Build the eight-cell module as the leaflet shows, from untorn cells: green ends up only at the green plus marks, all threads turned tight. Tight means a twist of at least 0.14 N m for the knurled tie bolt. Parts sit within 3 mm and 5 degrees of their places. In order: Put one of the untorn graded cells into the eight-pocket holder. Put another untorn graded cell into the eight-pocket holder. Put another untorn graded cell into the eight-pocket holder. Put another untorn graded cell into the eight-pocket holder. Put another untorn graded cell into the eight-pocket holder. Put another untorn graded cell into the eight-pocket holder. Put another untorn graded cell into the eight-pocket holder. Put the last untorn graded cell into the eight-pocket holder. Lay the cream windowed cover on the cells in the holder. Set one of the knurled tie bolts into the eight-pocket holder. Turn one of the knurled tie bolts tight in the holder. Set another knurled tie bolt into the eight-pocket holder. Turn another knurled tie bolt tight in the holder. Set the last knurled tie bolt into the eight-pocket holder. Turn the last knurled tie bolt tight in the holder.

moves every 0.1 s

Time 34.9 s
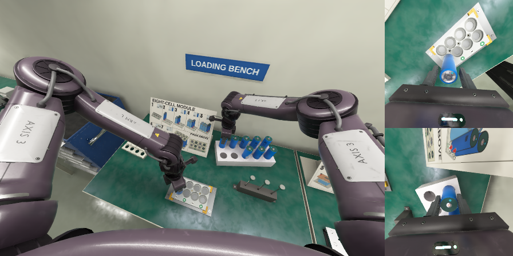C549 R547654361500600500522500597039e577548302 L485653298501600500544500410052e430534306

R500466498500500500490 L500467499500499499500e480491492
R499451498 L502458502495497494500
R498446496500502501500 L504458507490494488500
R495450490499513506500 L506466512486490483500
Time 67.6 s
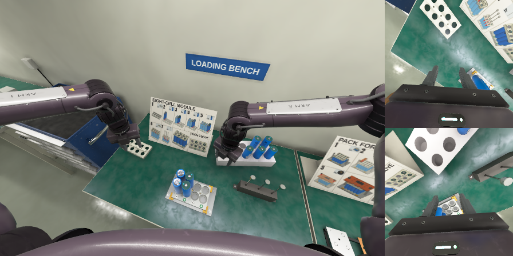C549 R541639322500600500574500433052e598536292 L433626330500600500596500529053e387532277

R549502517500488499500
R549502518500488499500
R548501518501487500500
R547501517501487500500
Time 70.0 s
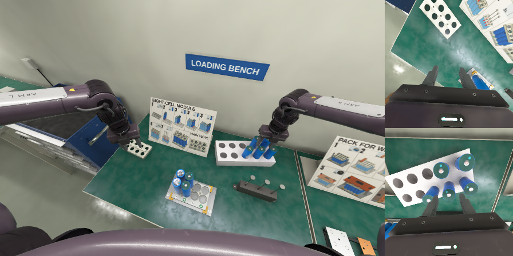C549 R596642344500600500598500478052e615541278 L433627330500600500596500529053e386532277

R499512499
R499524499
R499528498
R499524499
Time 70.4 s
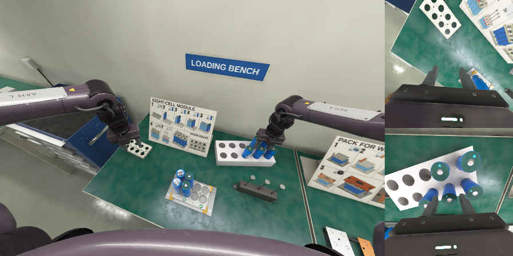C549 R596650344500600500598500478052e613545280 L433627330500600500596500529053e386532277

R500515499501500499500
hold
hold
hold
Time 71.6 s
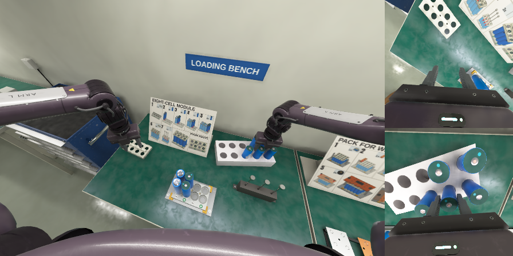C549 R595653343501600500598499478039e613547280 L434626330503600500596498529053e386532277

R500461499 L529491499501505482500
R499449498 L536489497501507476500
R499443498 L539488497501507473500
R499442499e499476495 L539487498501507472500
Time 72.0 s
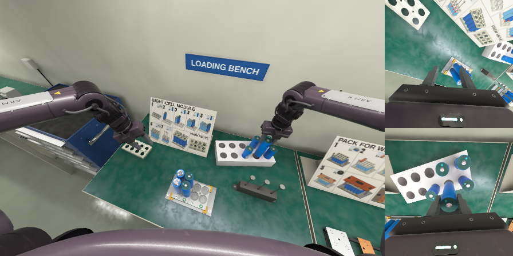C549 R596631344500600500598500478039e616539276 L450622330538593499591463519053e381537272

R498444500500500501500e497476496 L539486499501507471500
R494446498501500504500e499478493 L539486499501507471500
R486450495502500508500e502480488 L538486499501507472500
R472467490504500516500e511493481 L537485497501507472500
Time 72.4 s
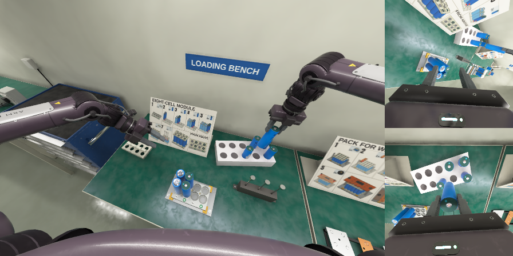C549 R591610342491600503597510478039e617529271 L468616330572569494569428510053e379543268

R459484486506500524500e520511474 L537484496501507471500
R455493484506500528500e522523472 L537483497501507471500
R456496484506500529500 L537483497501507472500
R457497485506500530500 L536483498501507472500
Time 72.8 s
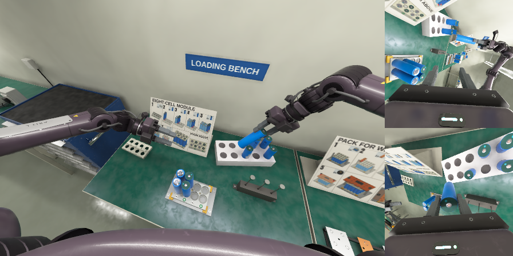C549 R574608337456589510587545480039e626537258 L482609329591538487539408503053e380550273

R457496486507500530500 L535484498501506472500
R457495486507500529500 L531485497501505475500
R457494484507500529500 L525487496501505479500
R458493484507500529500 L514493497500503488500
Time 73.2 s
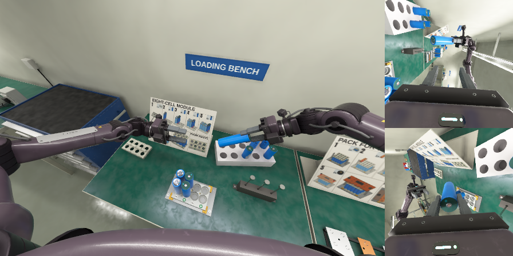C549 R553606330419556519555583487039e631548244 L496603328597502477502400500053e386562279

R459493484507500529500
R459493483507500530500
R459493483507500529500 L499499498
R464493484506500526500
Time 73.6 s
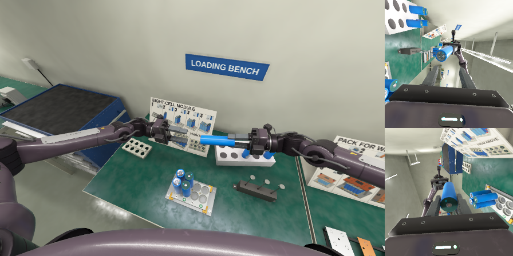C549 R535604324404516522515599497039e632553242 L496603329597500478500400500053e387564280

R470494486505499521500
R483497491503500512500
R494499496501500505500
hold
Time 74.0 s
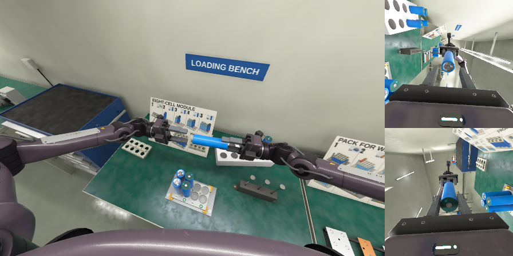C549 R529603321402501522501600500039e631557247 L496603328597500478500400500053e387564280

R500498498
hold
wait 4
L499500499
hold
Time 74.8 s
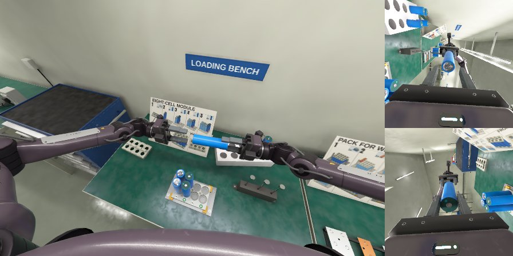C549 R529603321402501522501600500039e631557247 L496603329597500478500400500053e387564280

hold
hold
L512499496
L525500493500499499500
L530500491
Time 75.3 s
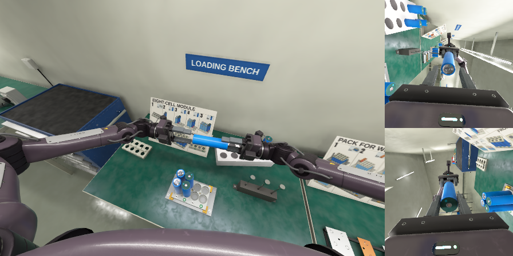C549 R529603321402501522501600500039e631557247 L502603327598500478500400500053e389565282

L526500492500499499500
L515500495
hold
hold
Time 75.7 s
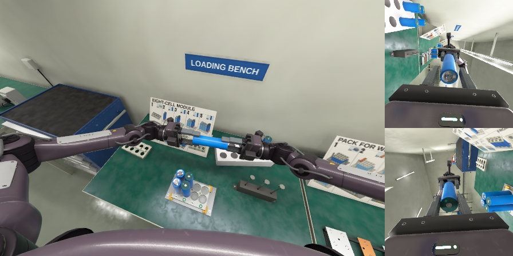C549 R529603321402501522501600500039e630557247 L509603326598499479499400501053e391567284

hold
hold
L500499499
L500499499500500500460
L500499499500500500460
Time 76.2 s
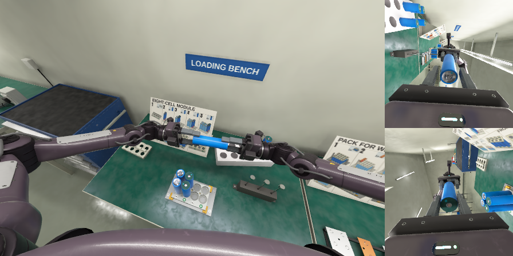C549 R529603321402501522501600500039e631557247 L509603326598499479499400501053e391567284

L499499498500500500460
hold
L499499498501500500460
hold
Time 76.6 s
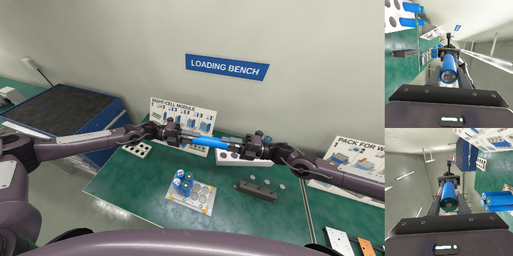C549 R529603321402501522501600500039e631557247 L509603326598499479499400500040e391567284

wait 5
R500498498500500501513
hold
hold
R499499499 L499499499
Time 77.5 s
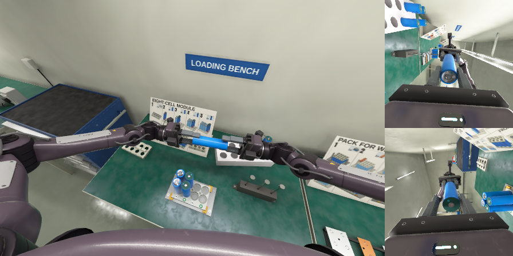C549 R529602321402500522500600500052e631557247 L509604326598500479500400500040e391567284

hold
hold
R509500496
R526500493
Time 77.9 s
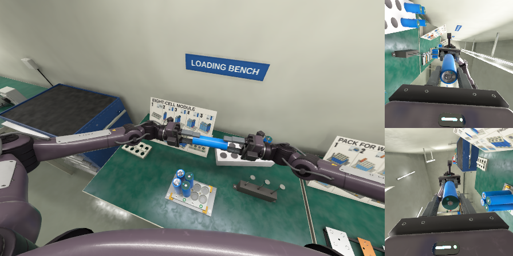C549 R532603320402500522500600500052e631557246 L509603326598500479500400500040e391566284

R537505497501498494500 L496501496501502501500
R539515507503494484500 L489507493505504506500e500485504
R536522517504491477500 L489513490509507512500
R532524523504490474500e496486527 L499518485512511517500
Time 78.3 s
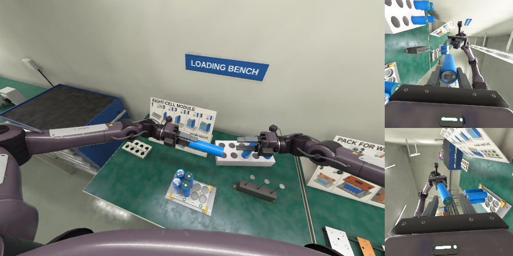C549 R547609324403519515520598504052e632554243 L506607324596513473511401492040e390560286

R529525525504490473500e492483536 L506521480515513520500
R530524524505489472500e487479541 L508521478516513521500
R530524522505489471500e483479543 L507520478515513521500
R530523522505489471500e480482544 L506519479515513521500
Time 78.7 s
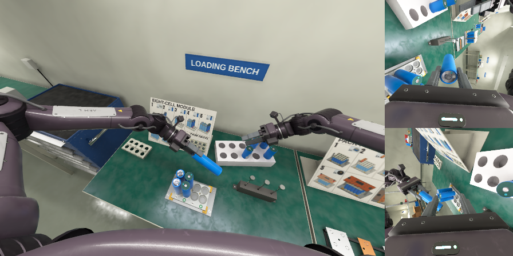C549 R562621336420560502559579518052e627546258 L509619313575555463541417461040e399544294

R530523522505489471500e477485543 L504519480515513521500
R530522523505489471500e474487542 L503518482515513521500
R531522523505489471500e472491540 L503518483515513522500
R532521524505489471500e469497539 L503517484515513522500
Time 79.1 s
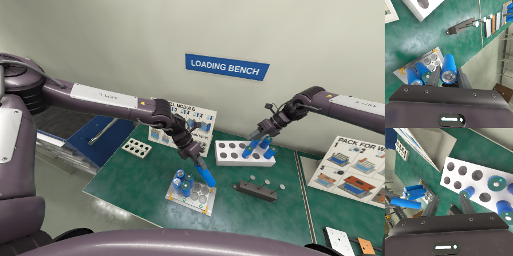C549 R577631346451587497581547535052e618540274 L511628306543584468554447435039e417530301

R533521525504489472500e469502537 L503517483515513521500
R534522525504489472500e467506535 L504516483515513521500
R532520525505490473500e468507530 L503517483515513521500
R528516522504491476500e470510526 L502518482515513522500
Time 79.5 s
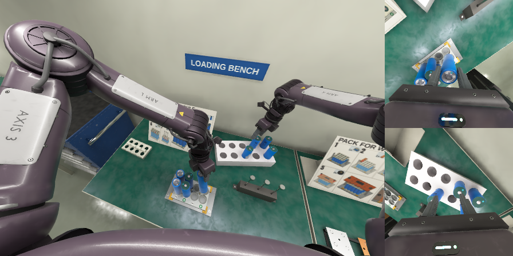C549 R591639358489599499586510550052e605541287 L513636299506599485551484415039e444521304

R519510515503494483500 L496520481513510518500
R507505506502497492500 L487521481508506511500
L483517486503503505500
L489507493
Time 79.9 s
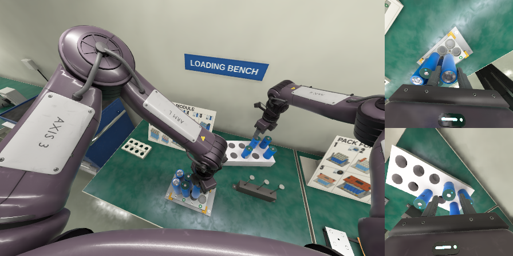C549 R594642361499600500585501553052e599543291 L508645293490599496544500410040e461522303

hold
hold
hold
hold
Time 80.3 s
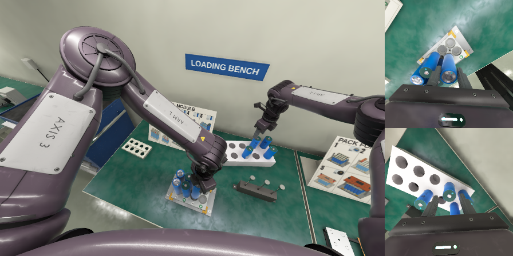C549 R595642361500600500585500553052e600544291 L508645293491599495544500410040e462522303

hold
hold
hold
hold
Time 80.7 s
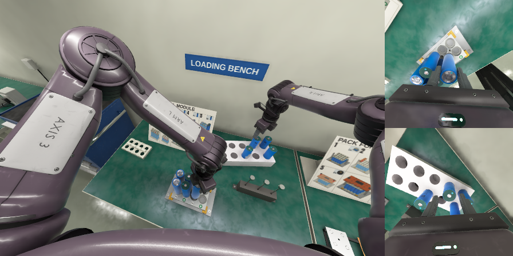C549 R595642361500600500585500553052e600544291 L508645293491599495544500410040e462522303

hold
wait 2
L499497499
hold
hold
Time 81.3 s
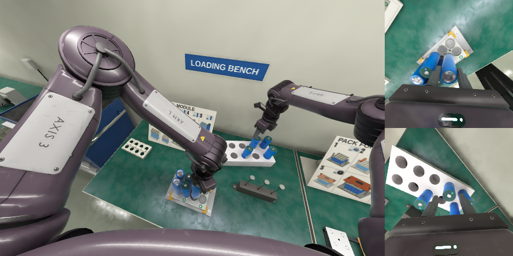C549 R595642361500600500585500553052e600544291 L508645293491599495544500410040e462522303

hold
R500511498 L496503497501501500500
R500523498e494521506 L494509496
R499527497500500499500e493525506 L494510496
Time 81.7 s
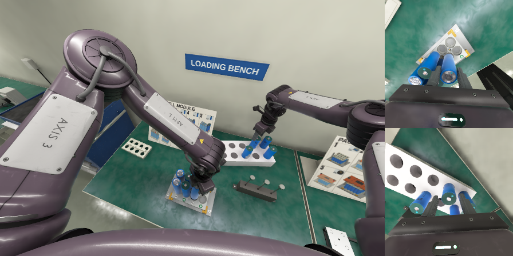C549 R595649361500600500585500553052e599547292 L507648292491599496544501410040e462523303

R499524498e491519507 L496508497
R499514498500500500500 L497505499
L498503498
L500501499
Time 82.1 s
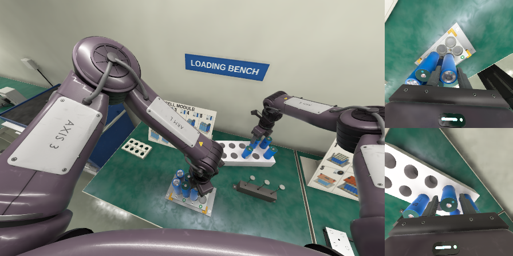C549 R595654361500600500585500553052e598552292 L506650292491599496544501410039e463526303

L501500500
L502500501500500499500
L502501501
L499501499501500498500
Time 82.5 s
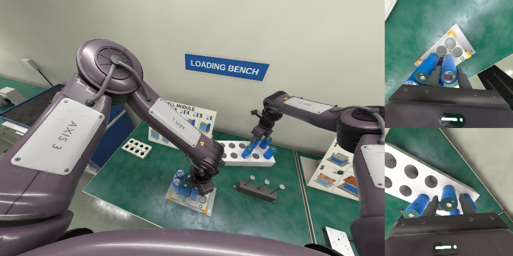C549 R595654361500600500585500553052e598552293 L507651293491599495544500410039e463527304

L496502498502500496500
L494502497503500495500
L493502496503500495500
L494501497502500496500
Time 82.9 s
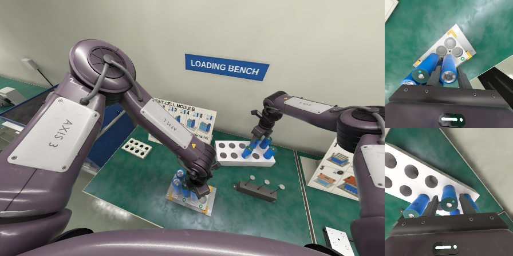C549 R595654361500600500585500553052e598552293 L506653292497600499543500410040e460527305

L495501497501500497500
L497501498501500498500
hold
hold
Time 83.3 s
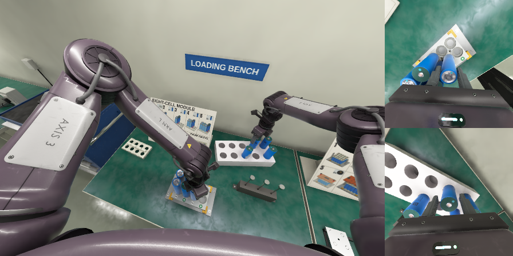C549 R595654361500600500585500553052e598552293 L505653291501600500544500410040e457527306

R499499499500500500460 L499501498500500500513
R499499499500500500460
R498499498500500500460
hold
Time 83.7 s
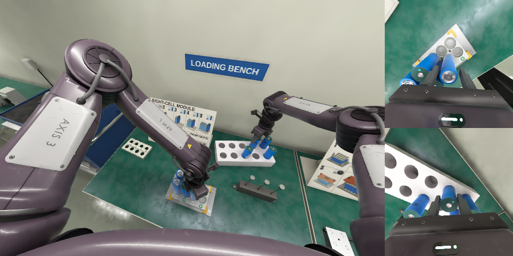C549 R595654361500600500585500553039e598552293 L505653291501600500544500410053e457527305

R499498498500500499460
hold
R500495498 L498496499
R500480498 L499481499
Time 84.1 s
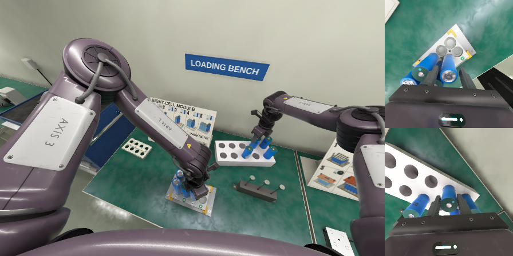C549 R595654361500600499585500553039e598552292 L504652291501600500544500410053e457527305

R499462499 L499465500499499499500
R498449498 L497458505495496493500
R498443497 L495459511490493487500e438482492
R498442498500500500500 L494468516485490482500e428499492
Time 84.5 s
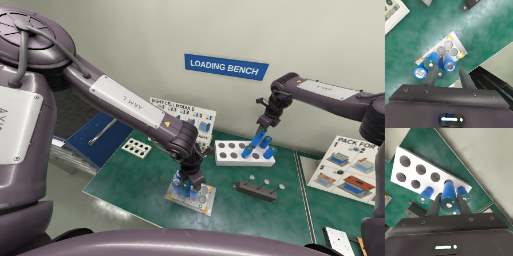C549 R595632361500600500585500553039e601541290 L504634295515598491549485414053e439517302

R494445497500501502500 L494477519482488479500e422522493
R482455490499504509500e504480492 L495481520482488478500e428535491
R469466481497507518500e511486487 L496480519482488478500e439540487
R462479474496509524500e518494483 L496480518482488478500e449537483
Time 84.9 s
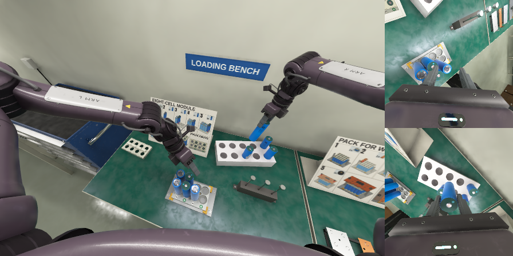C549 R586615355481598498587518546039e606533284 L503625304549582471552446434053e409529296

R459489471496510527500e523506480 L496480518483488478500e462532483
R458493471495511528500 L497478519483488478500e470530484
R459492474495511528500 L496478520482488478500e477528486
R459492475495510528500 L495478521482488478500
